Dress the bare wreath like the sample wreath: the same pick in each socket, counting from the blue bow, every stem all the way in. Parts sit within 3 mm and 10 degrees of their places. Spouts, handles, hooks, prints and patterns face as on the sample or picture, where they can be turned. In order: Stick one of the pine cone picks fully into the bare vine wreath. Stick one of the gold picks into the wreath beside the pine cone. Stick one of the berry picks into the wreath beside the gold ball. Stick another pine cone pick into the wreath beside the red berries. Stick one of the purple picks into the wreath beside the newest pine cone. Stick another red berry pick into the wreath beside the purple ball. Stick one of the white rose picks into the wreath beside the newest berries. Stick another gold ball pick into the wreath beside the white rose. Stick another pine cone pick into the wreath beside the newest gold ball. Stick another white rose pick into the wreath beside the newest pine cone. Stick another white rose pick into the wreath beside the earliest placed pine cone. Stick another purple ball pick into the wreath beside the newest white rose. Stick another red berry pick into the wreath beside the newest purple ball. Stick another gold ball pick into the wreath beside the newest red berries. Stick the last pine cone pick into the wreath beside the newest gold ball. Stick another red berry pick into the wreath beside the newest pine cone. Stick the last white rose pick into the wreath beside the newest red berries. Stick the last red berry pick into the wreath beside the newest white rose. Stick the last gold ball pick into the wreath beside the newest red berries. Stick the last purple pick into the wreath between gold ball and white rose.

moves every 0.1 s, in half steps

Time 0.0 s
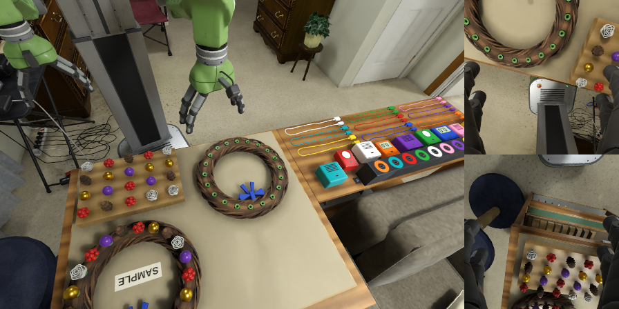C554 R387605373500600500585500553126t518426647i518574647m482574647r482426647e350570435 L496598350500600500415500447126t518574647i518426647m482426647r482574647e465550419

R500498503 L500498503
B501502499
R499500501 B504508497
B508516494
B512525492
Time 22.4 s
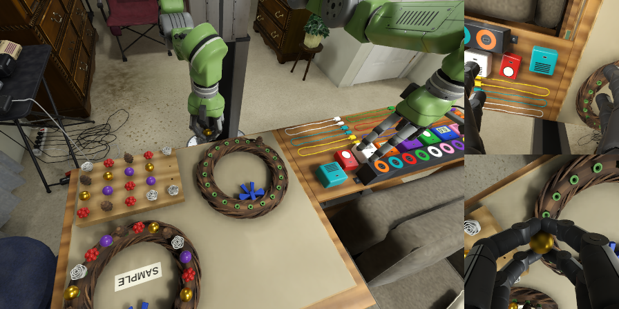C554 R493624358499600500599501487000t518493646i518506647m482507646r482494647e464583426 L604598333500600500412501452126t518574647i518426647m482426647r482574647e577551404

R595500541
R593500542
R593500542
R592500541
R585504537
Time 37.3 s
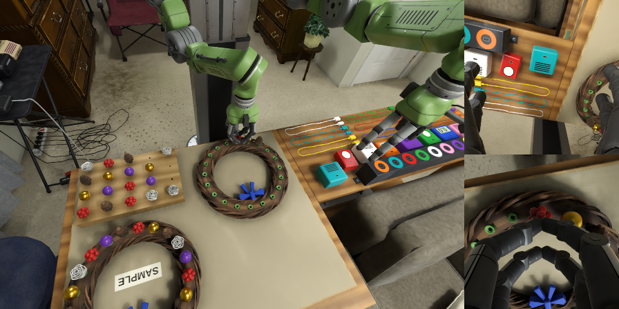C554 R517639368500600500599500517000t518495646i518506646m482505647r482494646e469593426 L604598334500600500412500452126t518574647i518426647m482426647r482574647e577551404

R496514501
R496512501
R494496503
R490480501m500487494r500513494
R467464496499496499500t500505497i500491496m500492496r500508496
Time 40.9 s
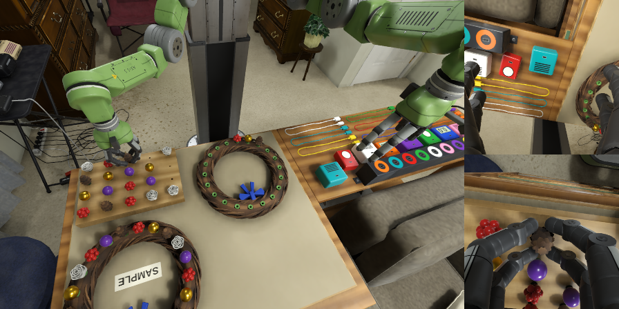C554 R428645347500600500589500545005t518490646i518511646m482511647r482488646e454590419 L604598333500600500412501452126t518574647i518426647m482426647r482574647e577551404

Rt500505500i500495500m500495500r500504500
Rt500502500i500495500m500497500r500505500
Rt500499500i500499500m500501500r500505500
R501496501t500503499i500496498m500496498r500503499
R500484503t500506497i500493496m500491496r500506496
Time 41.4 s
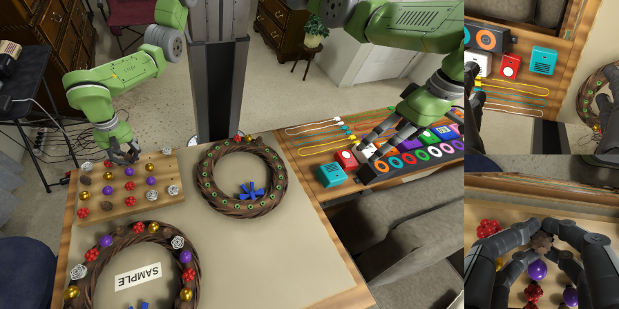C554 R428645347500600500589500545000t518492647i518508647m482509647r482492647e454590419 L604598333500600500412501452126t518574647i518426647m482426647r482574647e577551404

R499468501t500505498i500494497m500493497r500503497
R500446503m500494498r500504498
R504430504i500495498
R524420507
R548422511t500504498i500494498m500495498r500505498
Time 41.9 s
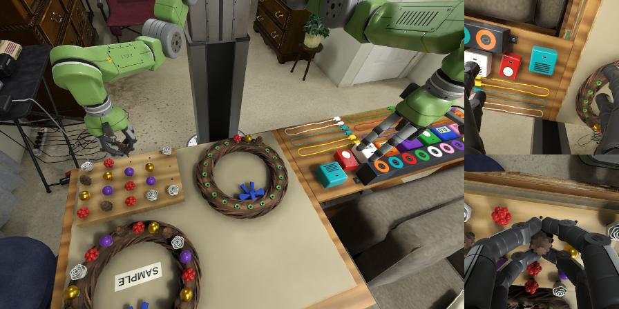C554 R430631347500600499589500545000t519493646i518507646m482507646r482492646e454585419 L604598333500600500412501452126t518574647i518426647m482426647r482574647e577551404

R578448515t500505498m500494498
R602478520i500493497m500494497
R612496521
R615500521
R613500522e514498520
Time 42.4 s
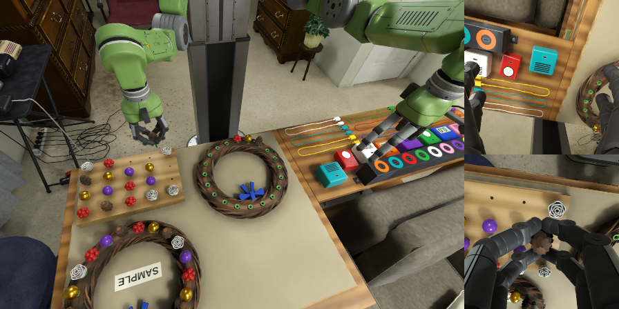C554 R455624352499600499589501545000t519494646i518507646m482506646r482492646e460584426 L604598333500600500412501452126t518574647i518426647m482426647r482574647e577551404

R613500522e511494517
R613500525e510498513
R610502531e510502507
R609500535e510502504
R608500542e510500504
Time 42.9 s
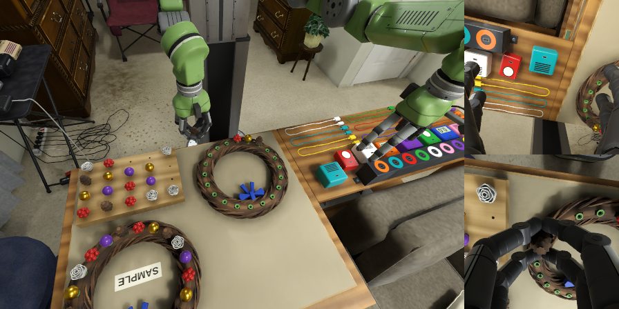C554 R484624359499600500589501545000t519494646i518507646m482506646r482492646e462583429 L604598333500600500412501452126t518574647i518426647m482426647r482574647e577550404

R603502549e507500504
R595504549
R571512539
R544520524
R520516511
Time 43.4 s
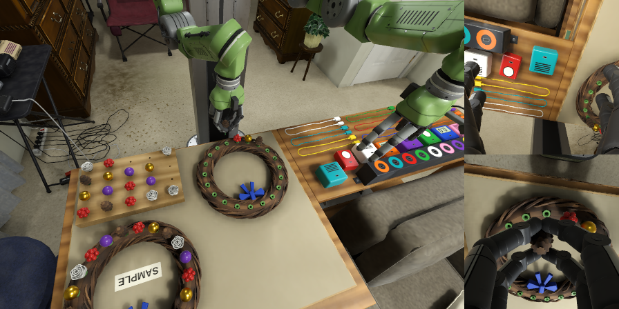C554 R505626369499600500589501545000t519494646i518507646m482506646r482492646e464585430 L604598333500600500412500452126t518574647i518426647m482426647r482574647e577550404

hold
R500498503
R500498503
R500502503501498499500
R499514501500490500500
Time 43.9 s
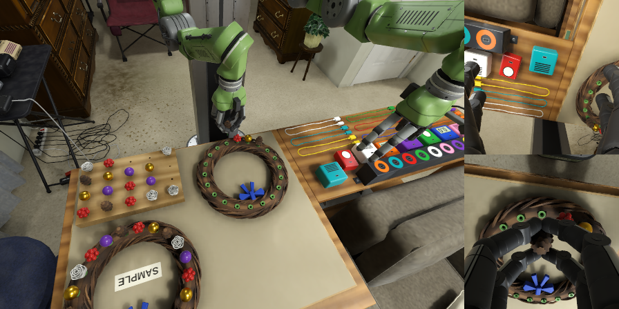C554 R506627369500600500589500545000t519494646i518507646m482506646r482492646e464586430 L604598333500600500412500452126t518574647i518426647m482426647r482574647e577550404

R499528501500482500500
R499538501500478500500
R499540501499478499500
R499532501499486499500
R500524503
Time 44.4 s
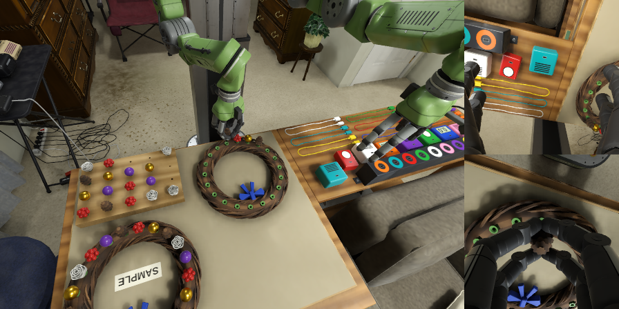C554 R506636369500600500581500559000t519494646i518507646m482506646r482492646e463589431 L604598333500600500412500452126t518574647i518426647m482426647r482574647e577550404

R500518503
R499512501m500494498r500506498
R499508501t500501499i500497499m500498499r500502499
R499504501t499495500i500504500m500504500r500497500
Rt499491500i500508500m500509500r500493500
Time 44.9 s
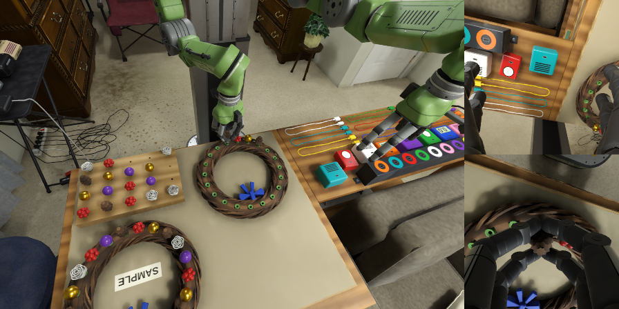C554 R506639369501600500581500559000t519493646i518507646m482507646r482492646e463590432 L604598333500600500412500452126t518574647i518426647m482426647r482574647e577550404

Rt499491501i500509501m500509501r500492501
Rt500493500i500508501m500509501r500492501
Rt500498500i500503500m500504500r500497500
Rm500501500r500499500
hold
hold
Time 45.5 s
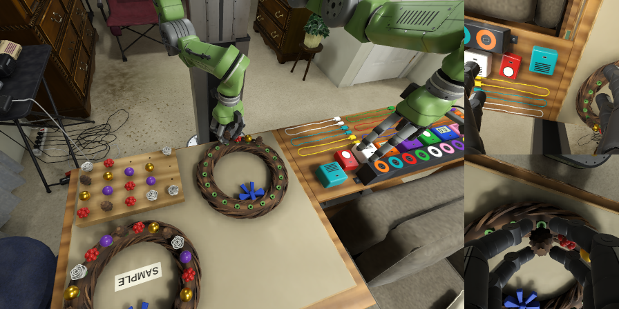C554 R506639369501600500581500559015t518484646i518516646m482516646r482484646e463590432 L604598333500600500412500452126t518574647i518426647m482426647r482574647e577550404

R499470501
R500446500t500503500i500498500m500498500r500502500
R506450494t500505500i500496500m500496500r500505500
R510472487m500496500
R511486486t500505500i500496500m500496500r500505500
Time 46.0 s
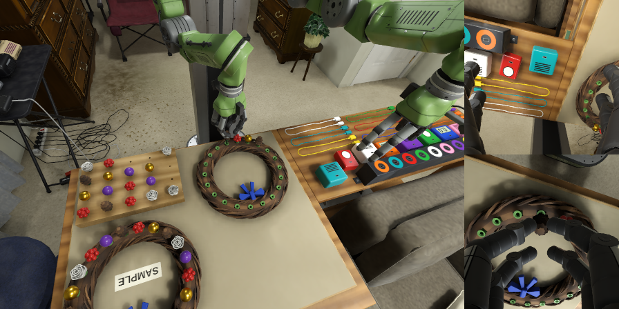C554 R507630368501600500581500559008t518488647i518513646m482513646r482487647e465587429 L604598333500600500412500452126t518574647i518426647m482426647r482574647e577550404

R510496487t500505500i500496500m500495500r500505500
R504504493t500505500i500496500r500505500
R501506499t500505500i500496500m500495500r500505500
R499510504i500496500m500495500r500505500
R499512504i500495500
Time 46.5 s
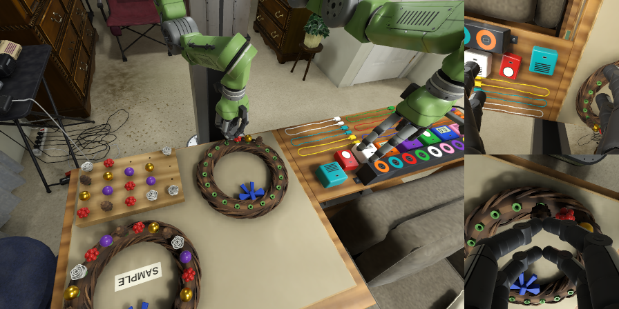C554 R509631366500600500581500559000t518495647i518509647m482508647r482493647e466587427 L604598333500600500412500452126t518574647i518426647m482426647r482574647e577550404

R499516501t500503499i500495498m500496498r500505498
R499522501t500506497i500490495m500491495r500510495
R499526501
R499526501m500491496
R497522503i500490496
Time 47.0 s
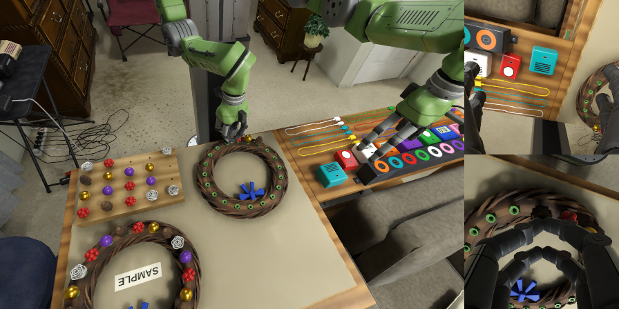C554 R509636365500600500581500559000t518496646i518508647m482506646r482495646e466589428 L604598333500600500412500452126t518574647i518426647m482426647r482574647e577550404

R497518503
R497512503
hold
hold
hold
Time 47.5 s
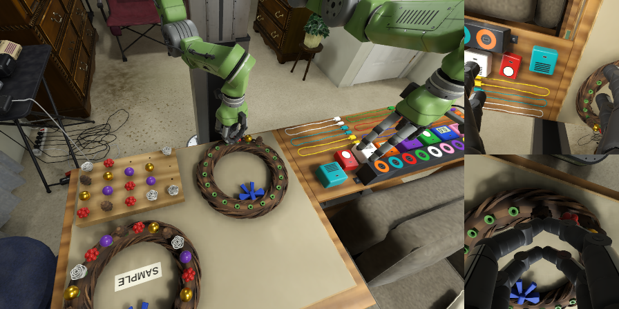C554 R509637365500600500581500559000t518496646i518508647m482507646r482495646e466590428 L604598333500600500412500452126t518574647i518426647m482426647r482574647e577550404

R497496503e501508499
R492482500
R466474480500498500500t500501499i500495498m500496498r500504498
R436476462500496500500t500494500i500503499m500503499r500496499
R414488451500496500500t500490500i500508500m500508500r500490500
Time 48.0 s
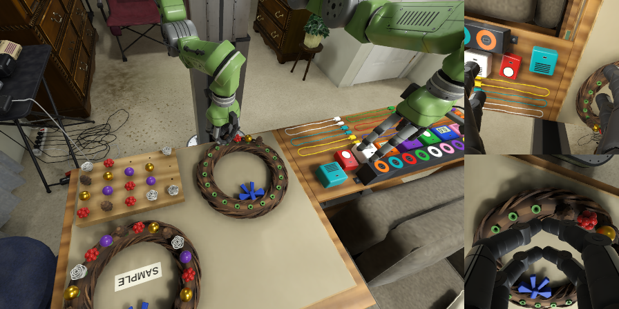C554 R500632360501600501579499561000t518493646i518508646m482508646r482493646e465589426 L604598333500600500412500452126t518574647i518426647m482426647r482574647e577551404

R404496444499496501500t500491500m500508500
R402498439499496501500t500494501m500507501
R402498439499496501500
R404498438499496501500
R402500439499496501500
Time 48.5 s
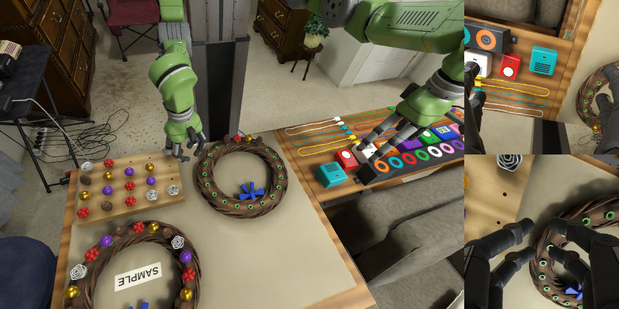C554 R475632344501600501577499564014t518485647i518515646m482515646r482485646e463587419 L604598333500600500412500452126t518574647i518426647m482426647r482574647e577551404

R402500439499496501500
R404500441499496501500
R408508442499496501500
R416520448499496501500
R446530466499496501500
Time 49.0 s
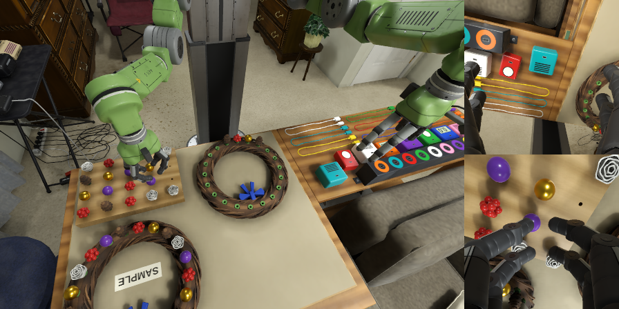C554 R451636329501600501575499566014t518485647i518515646m482516646r482485646e458584405 L604598333500600500412500452126t518574647i518426647m482426647r482574647e577551404

R477536486497496503500
R496526499
hold
hold
hold
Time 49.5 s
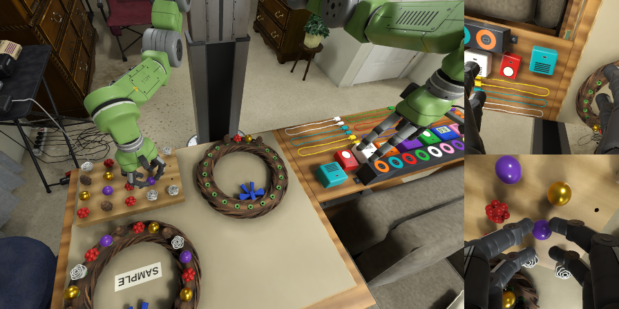C554 R450640328500600500574500567014t518485647i518515646m482516646r482485646e457586404 L604598333500600500412500452126t518574647i518426647m482426647r482574647e577551404

hold
hold
R500514503
R500528503
R500530503
R500524503t500504500i500498500m500498500r500502500
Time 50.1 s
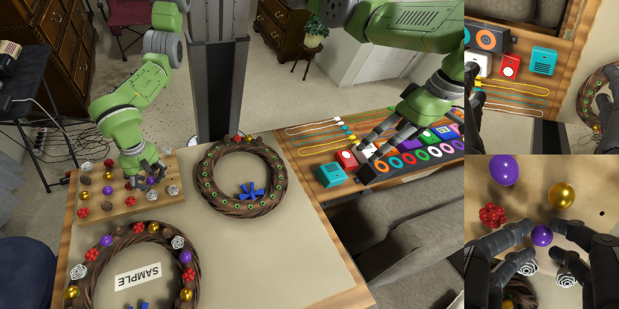C554 R450645328500600500574500567014t518485647i518515646m482516646r482485646e457587405 L604598333500600500412501452126t518574647i518426647m482426647r482574647e577551404

R500516503t500506500i500495500m500495500r500505500
R499508501
Rt500506500i500495500m500495500r500505500
Rt500506500i500495500m500495500r500505500
Ri500495500m500495500r500505500
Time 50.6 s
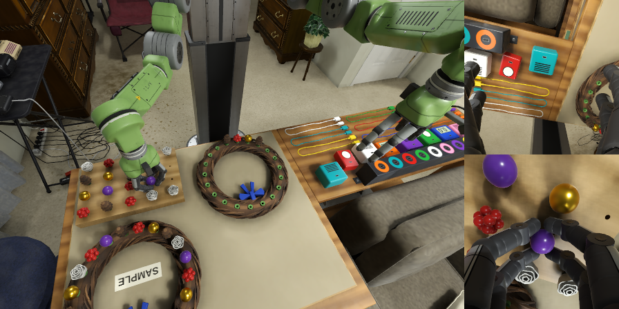C554 R450647327500600500574500567001t518493647i518510647m482510647r482491647e457588405 L604598333500600500412501452126t518574647i518426647m482426647r482574647e577551404

Ri500495500m500495500r500505500
Rt500503499i500497499m500497499r500502499
R500496503t500506497i500494497m500494497r500506497
R500484503i500494497
R500466503t500505498
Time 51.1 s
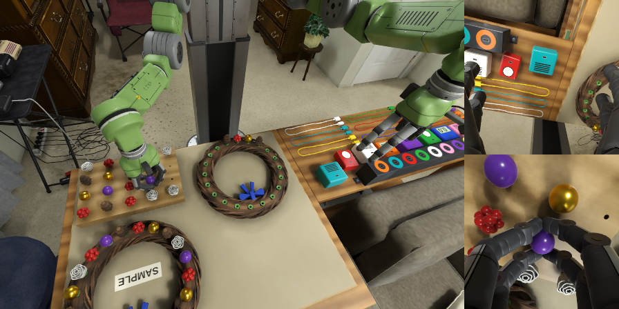C554 R450646328500600500574500567000t518495647i518508647m482507646r482494646e457588405 L604598333500600500412501452126t518574647i518426647m482426647r482574647e577551404

R501446501
R501430504
R510418510
R524418521
R550440538
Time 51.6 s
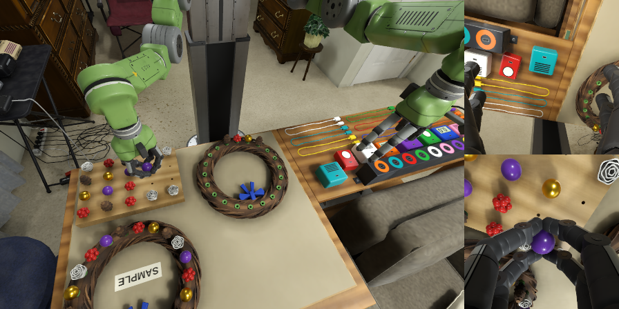C554 R452628329500600499574501567000t518495647i518508647m482507646r482494646e458582405 L604598333500600500412501452126t518574647i518426647m482426647r482574647e577551404

R571468554
R582488562
R585496565
R584500564
R584502564
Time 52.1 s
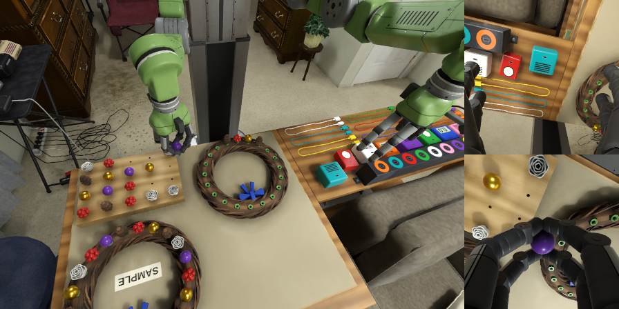C554 R472623344499600499574501567000t518495647i518508647m482507646r482494646e463583418 L604598333500600500412501452126t518574647i518426647m482426647r482574647e577551404

R584502564
R584502564
R582502562
R575506558
R555514544
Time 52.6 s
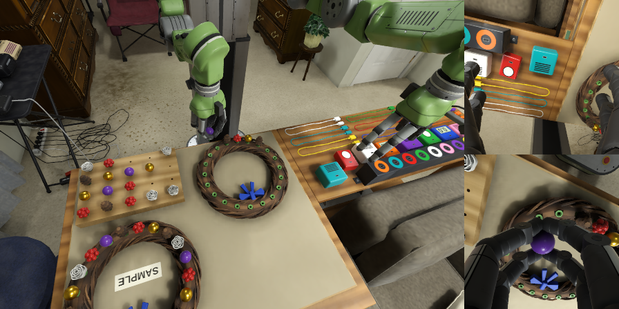C554 R494624360499600499574501567000t518495647i518508647m482507646r482494646e464586427 L604598333500600500412501452126t518574647i518426647m482426647r482574647e577551404

R533520527
R514514511
hold
R499500501501498499500
hold
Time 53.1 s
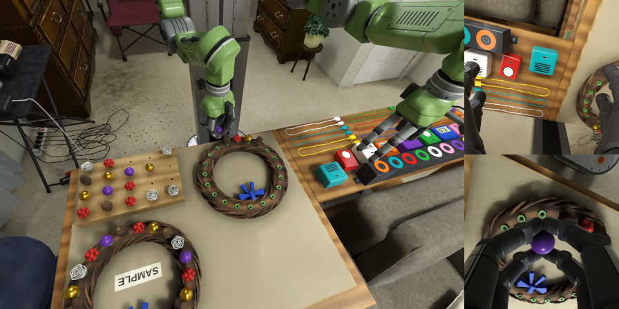C554 R498627363500600500574500568000t518495647i518508647m482507646r482494646e464587429 L604598333500600500412500452126t518574647i518426647m482426647r482574647e577551404

hold
R499516504
R500536503i500495498r500504499
R500546503t500504498m500496499
R499546501
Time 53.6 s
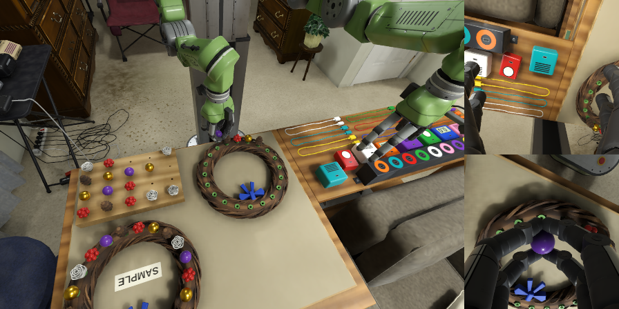C554 R498633363500600500573500568000t518495647i518508647m482507646r482494646e464591429 L604598333500600500412500452126t518574647i518426647m482426647r482574647e577551404

R499538501r500503499
R500526503
R500514503
R499506501t500503499i500496499
R499502501t500500499i500499499m500499499r500500499
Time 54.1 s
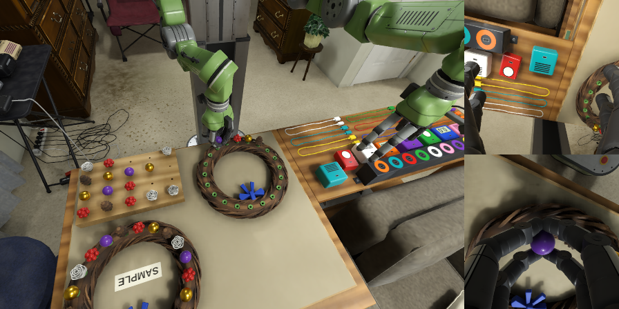C554 R498640363500600500573500568000t519495647i518508647m482507647r482494646e463593430 L604598333500600500412500452126t518574647i518426647m482426647r482574647e577551404

Rt500494500i500504500m500505500r500495500
Rt500490500i500507500m500508500r500491500
Rt500491500i500507500m500508500
Ri500506500
Ri500504500
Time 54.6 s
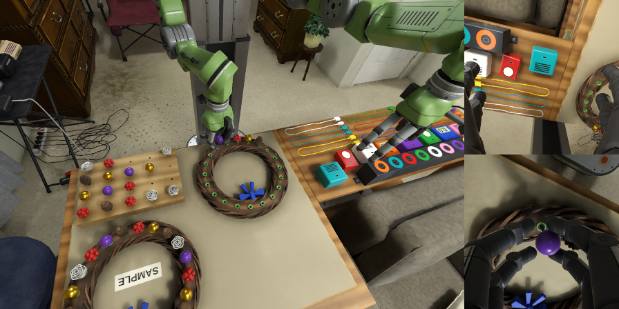C554 R498640363500600500573500568013t519485647i518514647m482515646r482486646e463593430 L604598333500600500412500452126t518574647i518426647m482426647r482574647e577551404

Ri500502500
Ri500501500
R499500501i500499500
hold
hold
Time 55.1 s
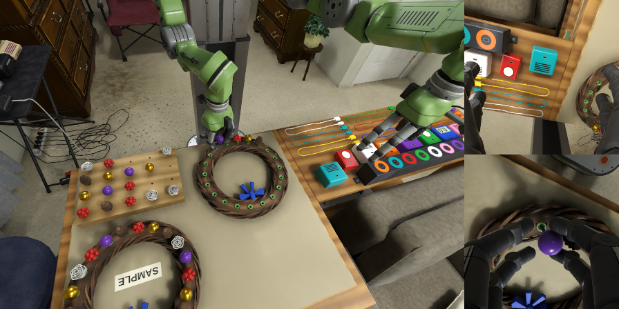C554 R498640363500600500573500568015t519485647i518516647m482516646r482485647e463593430 L604598333500600500412500452126t518574647i518426647m482426647r482574647e577551404

hold
Rt500505500i500495500m500495500r500505500
R500500503
Rt500505500i500495500r500505500
R499500501t500505500i500495500m500495500r500505500
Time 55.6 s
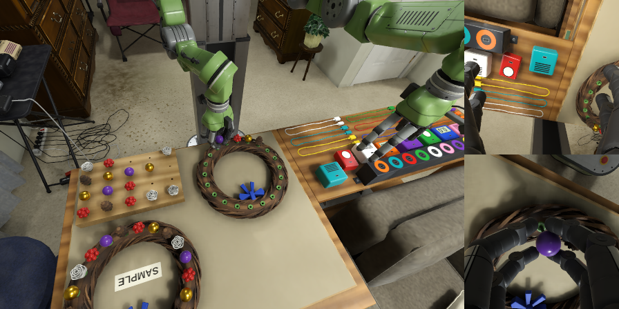C554 R498640364500600500573500568005t519490647i518511647m482511647r482489647e463593430 L604598333500600500412500452126t518574647i518426647m482426647r482574647e577551404

Rt500505500i500495500m500495500r500505500
Rt500496500i500503500m500503500r500497500
Rt500492500i500507500m500506500r500493500
Rm500507500
hold
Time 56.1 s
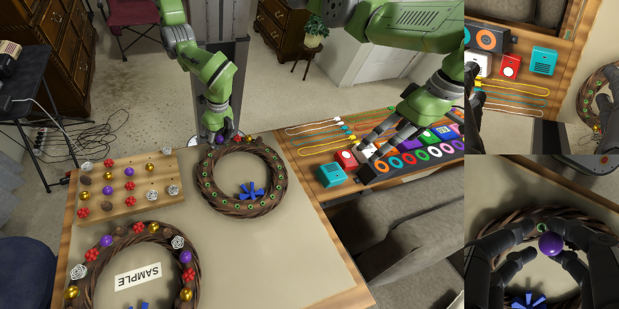C554 R498640363500600500573500568013t519485647i518515647m482514647r482486647e463593430 L604598333500600500412500452126t518574647i518426647m482426647r482574647e577551404

hold
hold
hold
hold
Rt500505500i500494500m500495500r500505500
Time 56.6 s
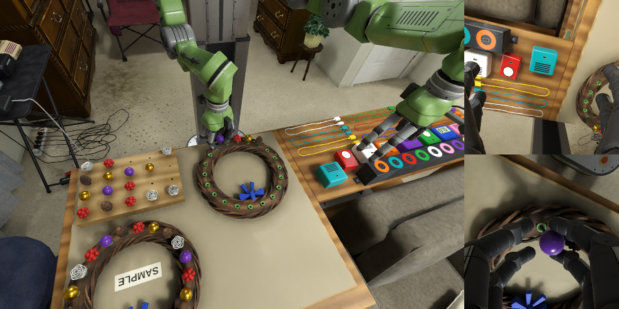C554 R498640363500600500573500568015t519484647i518516647m482515647r482485647e463593430 L604598333500600500412500452126t518574647i518426647m482426647r482574647e577551404

R499498501
Rt500505500m500495500r500505500
R499498501t500505500i500494500m500495500r500506500
Rt500505500i500494500m500495500r500506500
Rt500505500i500494500m500495500r500506500
